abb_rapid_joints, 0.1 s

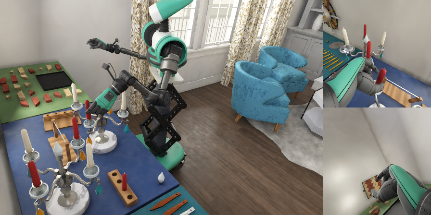R joints -16 29 15 125 16 -5 75, 497 -302 344, 81 57 -12, 53 -64 55, 14, tips 15 26 124, 15 68 126, 6 43 74, -10 40 66, -22 39 59. L joints 24 34 34 97 28 -82 53, 517 567 320, 61 -34 -72, -42 -91 7, 20, tips 16 -22 125, 15 -71 126, 7 -43 74, -10 -41 65, -22 -39 59. Torso joints 338. Base. Camera 492 1474 891, -28 -80 -52, -96 28 9
T_ROB_R: MoveAbsJ [-16.2,28.9,15.0,125.3,16.1,-5.3,75.3], vmax, fine, tool0;
T_ROB_R: g_MoveTo 14.4;
T_ROB_R: Set_thumb [15.2,26.2,124.4];
T_ROB_R: Set_index [15.4,68.0,125.6];
T_ROB_R: Set_middle [6.0,43.2,74.1];
T_ROB_R: Set_ring [-9.7,40.4,65.7];
T_ROB_R: Set_little [-21.6,38.7,59.1];
T_ROB_L: MoveAbsJ [23.6,34.0,33.7,97.4,27.8,-81.9,53.4], vmax, fine, tool0;
T_ROB_L: g_MoveTo 20.1;
T_ROB_L: Set_thumb [15.5,-22.2,124.6];
T_ROB_L: Set_index [15.2,-71.2,125.6];
T_ROB_L: Set_middle [6.7,-43.5,74.0];
T_ROB_L: Set_ring [-9.9,-40.7,65.2];
T_ROB_L: Set_little [-21.6,-39.3,59.1];
Set_torso [338.5];
Set_base [0.0,0.0,0.0];

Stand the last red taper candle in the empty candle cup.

T_ROB_R: g_MoveTo 14.6;
T_ROB_R: Set_thumb [15.1,26.6,124.4];
T_ROB_R: Set_index [14.4,66.8,125.5];
T_ROB_R: Set_middle [5.7,43.4,74.5];
T_ROB_R: Set_ring [-9.8,40.6,65.7];
T_ROB_R: Set_little [-21.5,39.5,58.9];
T_ROB_L: MoveAbsJ [23.6,34.9,34.9,98.2,28.7,-83.7,53.0], vmax, fine, tool0;
T_ROB_L: g_MoveTo 19.6;
T_ROB_L: Set_thumb [15.5,-22.8,124.6];
T_ROB_L: Set_index [15.7,-70.7,125.5];
T_ROB_L: Set_middle [6.6,-43.6,74.3];
T_ROB_L: Set_ring [-9.9,-40.6,65.1];
T_ROB_L: Set_little [-21.3,-39.3,59.0];
Set_base [0.0,-0.1,0.0];
